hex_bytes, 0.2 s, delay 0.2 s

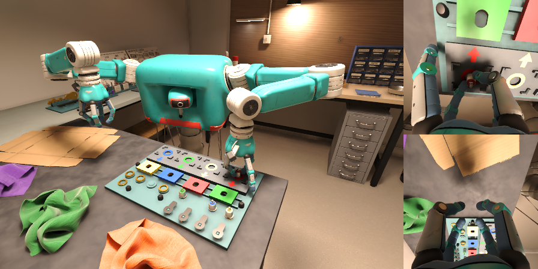R -350 269 640, -1 100 -1, 97 1 25, 32, tips 0 -23 123, 23 0 123, 0 23 123, -23 0 123. L 99 382 497, -1 100 -1, -93 -1 -36, 15, tips 0 13 123, 76 0 122, 0 -15 123, -75 0 122. Base. Camera 1221, -1 46 89, 100 3 0

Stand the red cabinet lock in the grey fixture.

800800800800800800BD5800800800800800800800800800800800800800800800800800800CFF8008127F68118007F18007EE7F57EF8007F1800800800
